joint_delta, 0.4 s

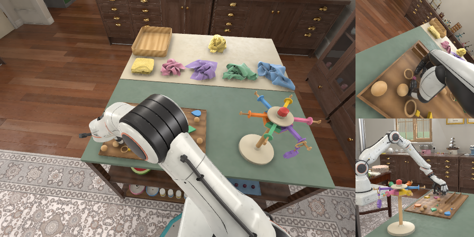R joints -65 47 91 -71 40 88, 434 579 787, 2 -7 -100, 96 28 0, 10, tips 24 44 154, 25 89 156, 9 62 105, -14 57 94, -30 55 85. Torso joints 523. Base. Camera 14 178 1587, 60 15 -79, 25 -97 0

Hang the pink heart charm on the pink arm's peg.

R500500501499500502491t500507500i500496500m500500500r500500500l500500500 B500500500
